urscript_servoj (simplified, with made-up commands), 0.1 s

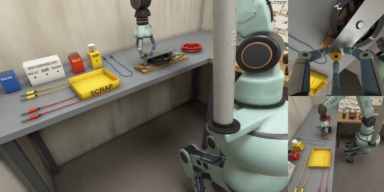R joints -25 16 96 -6 57 -167, 438 201 890, 0 0 -100, -97 -25 0, 44, tips 0 -30 146, 26 15 146, -26 15 146. Torso joints 135. Base. Camera -373 559 1180, 78 -32 -53, -42 -90 -8
servoj([-0.4334, 0.2866, 1.6714, -0.0994, 1.0004, -2.9199])
rq_move(176)
set_thumb([0.000, -0.030, 0.146])
set_index([0.026, 0.015, 0.146])
set_middle([-0.026, 0.015, 0.146])
set_torso([0.135])
set_base([0.000, 0.000, 0.0000])

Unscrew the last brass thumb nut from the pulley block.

servoj([-0.4296, 0.2905, 1.6645, -0.0941, 1.0107, -2.7261])
set_index([0.027, 0.016, 0.146])
set_base([0.000, 0.000, -0.0002])
